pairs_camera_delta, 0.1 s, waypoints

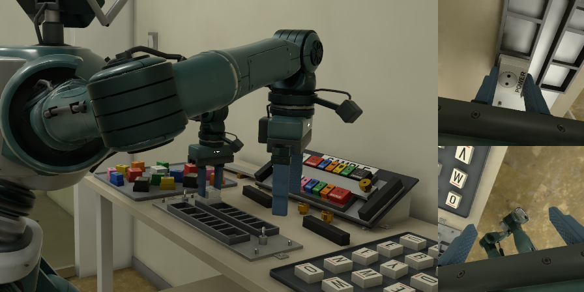R 101 73 796, -3 98 20, -29 18 -94, 110. L -24 114 1387, -4 98 21, -83 8 -55, 36. Base. Camera 435, 3 -98 -19

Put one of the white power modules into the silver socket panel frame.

R: position x=+0 y=+0 z=+0 | L: position x=-1 y=+16 z=+2 rotation rx=-0.6 ry=-0.2 rz=-0.3 grip=-10 | base forward=+0 left=+0 turn_left=+0.0
